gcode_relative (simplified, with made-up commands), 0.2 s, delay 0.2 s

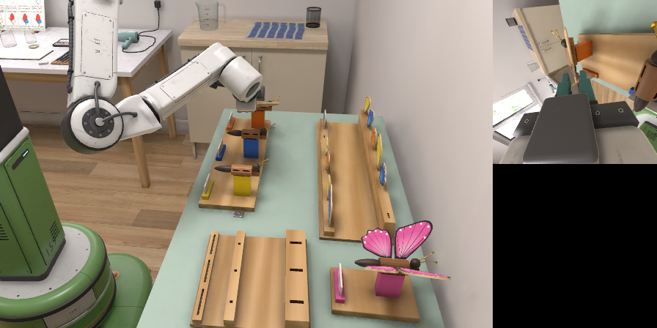R 613 140 139, 7 79 -61, -5 -61 -79, 20. Base. Camera 630 -910 638, -2 83 -56, 100 2 -2

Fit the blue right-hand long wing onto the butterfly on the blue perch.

G91 G1 X12.6 Y-27.3 Z3.9 A-3.8 B-2.5 C6.6 S19.7
